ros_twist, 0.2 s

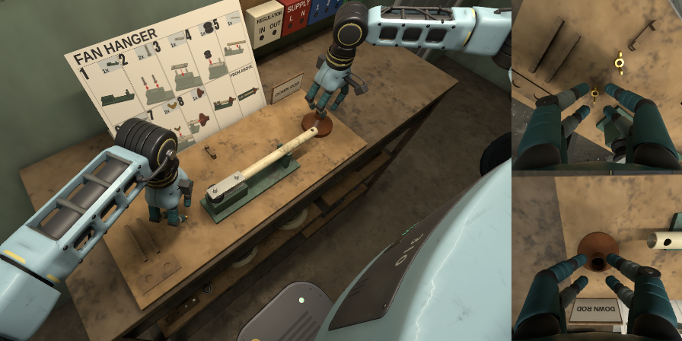R 449 -335 96, 0 -1 -100, 3 100 -1, 25, tips 19 -21 131, 19 21 131, -19 21 131, -19 -21 131. L 453 120 63, 0 0 -100, 62 -78 0, 20, tips 19 18 131, 19 -18 131, -19 -18 131, -19 18 131. Base. Camera 161 178 625, 39 -38 -84, -65 -76 5

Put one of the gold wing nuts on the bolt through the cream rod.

right_twist: {linear: {x: 0.000, y: 0.000, z: 0.000}, angular: {x: 0.00, y: 0.00, z: 0.00}}
right_gripper: {position: 0.025}
right_thumb: {thumb_x: 0.000, thumb_y: 0.000, thumb_z: 0.000}
right_index: {index_x: 0.000, index_y: 0.000, index_z: 0.000}
right_middle: {middle_x: 0.000, middle_y: 0.000, middle_z: 0.000}
right_ring: {ring_x: 0.000, ring_y: 0.000, ring_z: 0.000}
left_twist: {linear: {x: -0.002, y: -0.003, z: 0.000}, angular: {x: -0.01, y: 0.02, z: 0.02}}
left_gripper: {position: 0.020}
left_thumb: {thumb_x: 0.000, thumb_y: 0.000, thumb_z: 0.000}
left_index: {index_x: 0.000, index_y: 0.000, index_z: 0.000}
left_middle: {middle_x: 0.000, middle_y: 0.000, middle_z: 0.000}
left_ring: {ring_x: 0.000, ring_y: 0.000, ring_z: 0.000}
cmd_vel: {linear: {x: 0.000, y: 0.000}, angular: {z: 0.00}}
